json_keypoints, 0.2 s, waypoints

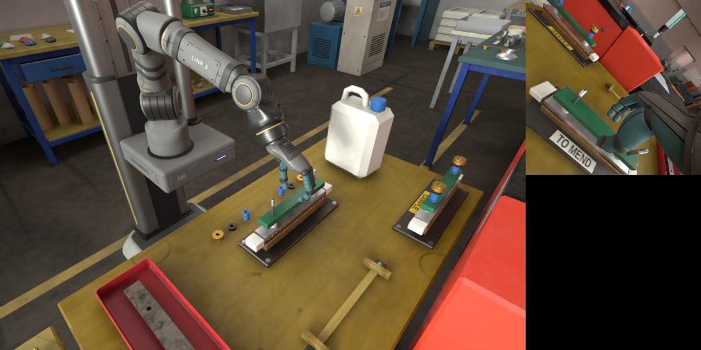R 584 -8 98, 0 1 -100, 100 -1 0, 34, tips 12 16 104, 20 63 105, 5 62 105. Base. Camera 876 -404 497, -56 58 -59, 72 70 0
{"arm": {"points": [583.9, -9.5, 218.2, 556.4, -8.1, 98.3, 610.8, -8.8, 98.1], "thumb": [12.1, 15.7, 104.3], "index": [20.3, 62.9, 105.5], "middle": [5.4, 62.4, 104.8]}, "base": [0.0, 0.0, 0.000]}

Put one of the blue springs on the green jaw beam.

{"arm": {"points": [556.0, 10.1, 227.1, 528.2, 11.3, 107.2, 583.0, 10.9, 107.0], "thumb": [12.2, 15.1, 104.4], "index": [20.2, 63.0, 105.4], "middle": [5.4, 62.7, 104.7]}, "base": [0.1, 0.0, 0.000]}
